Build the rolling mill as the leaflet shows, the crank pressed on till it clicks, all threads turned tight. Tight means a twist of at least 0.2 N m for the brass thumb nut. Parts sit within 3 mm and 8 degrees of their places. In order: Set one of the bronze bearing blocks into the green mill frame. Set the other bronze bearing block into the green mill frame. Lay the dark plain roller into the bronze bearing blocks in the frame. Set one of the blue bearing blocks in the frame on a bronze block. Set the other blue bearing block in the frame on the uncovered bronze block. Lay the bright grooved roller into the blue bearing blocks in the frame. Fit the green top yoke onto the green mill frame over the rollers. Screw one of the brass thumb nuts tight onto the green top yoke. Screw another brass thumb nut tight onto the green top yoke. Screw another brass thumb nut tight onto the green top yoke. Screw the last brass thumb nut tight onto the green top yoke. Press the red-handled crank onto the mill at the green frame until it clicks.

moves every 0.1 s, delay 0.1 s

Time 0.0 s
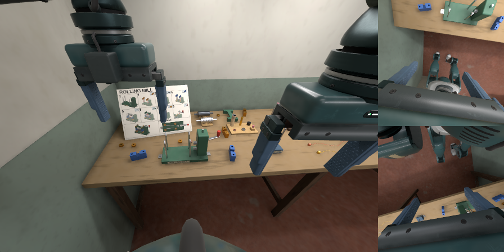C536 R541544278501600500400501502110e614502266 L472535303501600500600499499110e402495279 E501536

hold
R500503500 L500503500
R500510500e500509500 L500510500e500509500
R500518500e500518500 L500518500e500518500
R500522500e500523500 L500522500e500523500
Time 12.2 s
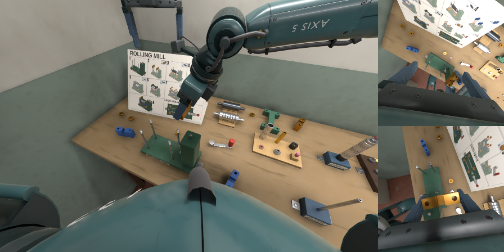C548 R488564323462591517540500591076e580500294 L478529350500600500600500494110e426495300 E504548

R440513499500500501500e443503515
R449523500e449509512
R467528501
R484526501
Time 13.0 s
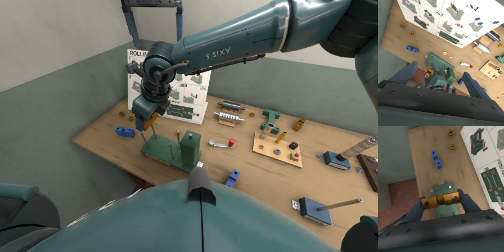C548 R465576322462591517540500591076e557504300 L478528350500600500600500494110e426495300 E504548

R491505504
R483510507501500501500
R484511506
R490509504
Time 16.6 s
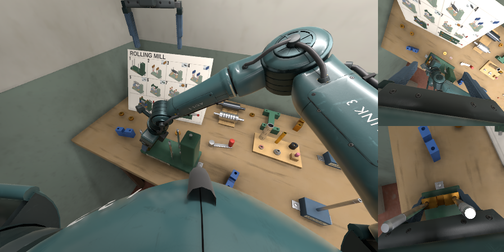C548 R459611325460590517541501591076e544523305 L478529350500600500600500494110e426495300 E504548

L501468500
L502463500
R500499499 L502469500
R500489499 L501481500
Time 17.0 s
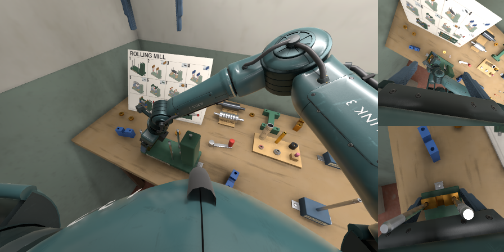C548 R459611325460590517541501591090e544523305 L478515350500600500600500494110e433491299 E504548

R501475499
R501462499
R500455500
R500453500
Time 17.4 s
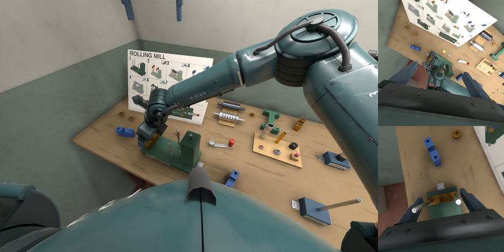C548 R459597325460590517541500591090e548515304 L478514350500600500600500494110e434490299 E504548

R501455500
R509464501
R520474503500500499494
R538481507500502499500
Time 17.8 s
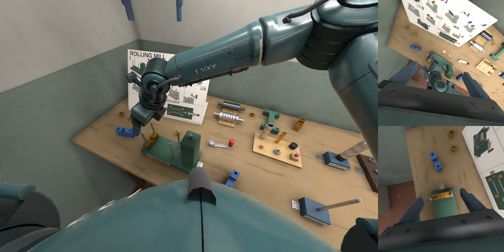C548 R463581325461590518541500591089e555508302 L478514350500600500600500494110e434490299 E504548

R553484510500503500500e548487492
R562488511500504500500e556490489
R564491511500503500500e557496486
R564493512500503500500e556501483
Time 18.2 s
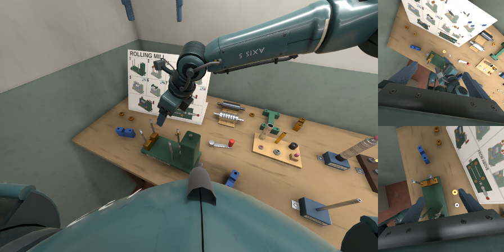C548 R487576330461590520545500589084e577504297 L478514350500600500600500494110e434490299 E504548

R565494512499504499500e553504480
R566496511499504499500e551506477
R565497511500504499500
R565498512500505499500
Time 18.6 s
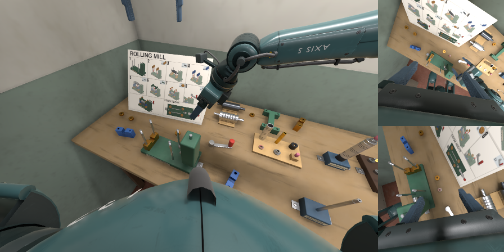C548 R515574335463590522550500586084e599507288 L478514350500600500600500494110e434490299 E504548

R565499512500505499500
R566499512500504500500
R566501511500504500500e532514470
R565502511499505499500
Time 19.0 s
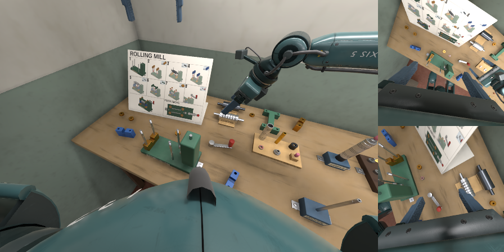C548 R543573340464590524556500583084e616513275 L478514350500600500600500494110e434490299 E504548

R565503511499505499500
R565504511500504500500
R565505511500504500500
R565506511500505499500e512510481
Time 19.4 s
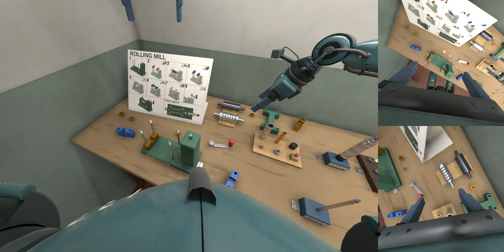C548 R570575344465590526561501579084e625520264 L478514350500600500600500494110e434490299 E504548

R564509511500505499500e508508487
R564510511500504499500e506509491
R564513511500504499500e504510495
R563515511500504499500e502511500
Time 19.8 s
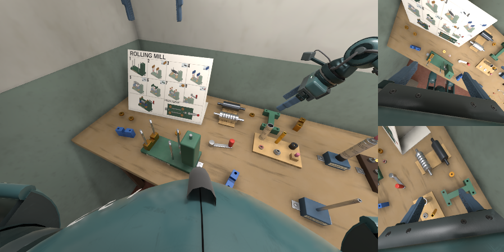C548 R597579349468590528566500575084e628524260 L478514350500600500600500494110e434490299 E504548

R562519510500504499500e500511505
R560524510500504500500e497510510
R557529510500504500500
R550536509500504499500
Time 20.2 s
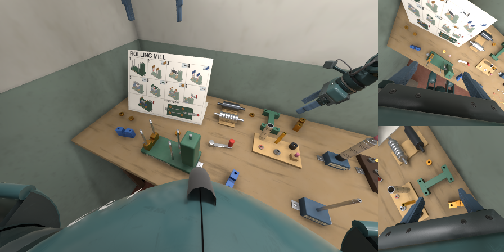C548 R623588353469590529570501572084e626529264 L478514350500600500600500494110e434490299 E504548

R541542507
R525539504501502499500
R512530502
R504516501
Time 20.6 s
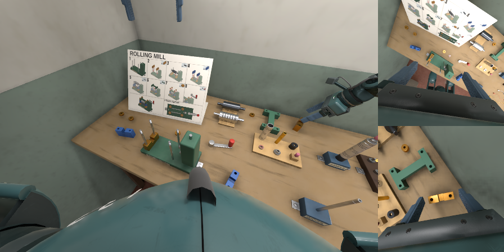C548 R635604355470590531572500569084e623537271 L478514350500600500600500494110e434490299 E504548

R501506501
hold
hold
R496507498499499500500
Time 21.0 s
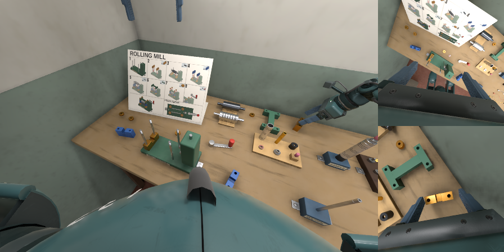C548 R635606356471591531572500569084e623538271 L478514350500600500600500494110e434490299 E504548

R493514496
R494519497
R498520499
R499517500
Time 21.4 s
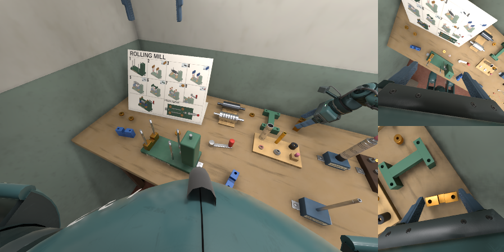C548 R633613355470591530571500570084e623541272 L478514350500600500600500494110e434490299 E504548

R499512500
R500506500
hold
hold
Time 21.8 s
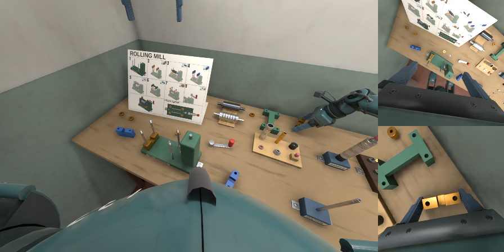C548 R633616355470591530571500570084e622543272 L478514350500600500600500494110e434490299 E504548

R500500500500500500481
hold
hold
hold
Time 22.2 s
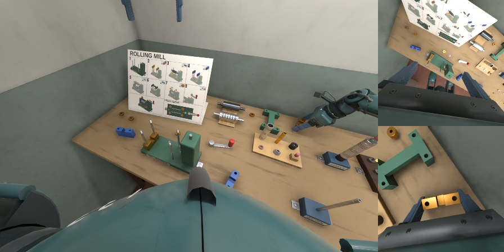C548 R633616355470591530572500570076e622543272 L478514350500600500600500494110e434490299 E504548

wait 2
R500488500
R499476499
R496465497501500500500
R489464492e511479482
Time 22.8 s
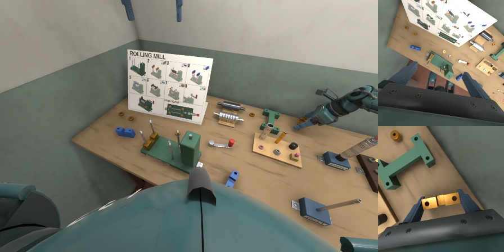C548 R633610354471591530571500570076e624538269 L478514350500600500600500494110e434490298 E504548

R479473484e514481473
R471485477e515488468
R472493478e512495472
R479494484e507497481
